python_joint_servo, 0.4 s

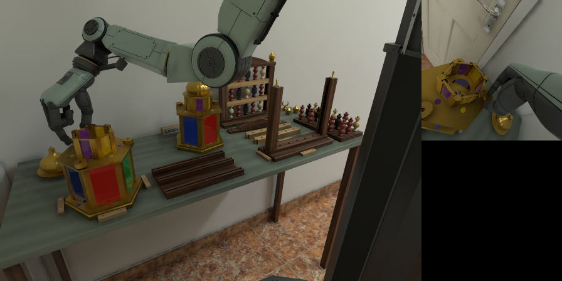R joints 20 22 80 37 -92 -72, 633 -62 155, 1 1 -100, 54 84 2, 9, tips 18 36 149, 21 75 150, 8 54 84, -13 50 75. Torso joints 753. Base. Camera 200 469 423, 14 -89 -43, -99 -15 -1
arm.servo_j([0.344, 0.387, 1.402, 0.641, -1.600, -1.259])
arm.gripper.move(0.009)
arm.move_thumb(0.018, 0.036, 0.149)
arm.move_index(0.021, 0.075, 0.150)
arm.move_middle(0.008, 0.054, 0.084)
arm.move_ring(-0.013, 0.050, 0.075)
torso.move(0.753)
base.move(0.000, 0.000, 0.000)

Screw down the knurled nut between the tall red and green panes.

arm.servo_j([0.343, 0.386, 1.404, 0.640, -1.601, -1.257])
arm.gripper.move(0.014)
arm.move_thumb(0.010, 0.034, 0.149)
arm.move_index(0.030, 0.077, 0.150)
